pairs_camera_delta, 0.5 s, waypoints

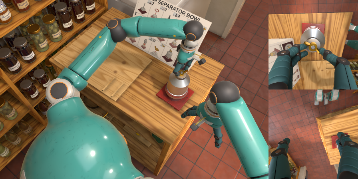R 233 135 785, 0 52 85, -64 -66 40, 126, tips 0 -75 146, 12 74 147, -12 74 147. L 207 -86 1000, -1 52 85, -66 64 -40, 31, tips 0 25 146, 12 -24 147, -12 -22 147. Base. Camera 1814, 0 -52 -85

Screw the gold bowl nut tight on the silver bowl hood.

R: position x=+0 y=+0 z=+0 | L: position x=+1 y=-1 z=+1 rotation rx=+0.0 ry=+8.1 rz=+13.1 grip=-5 thumb thumb_x=+0 thumb_y=-3 thumb_z=-1 index index_x=+0 index_y=+3 index_z=-1 middle middle_x=+0 middle_y=+0 middle_z=+0 | base forward=+0 left=+0 turn_left=+0.0
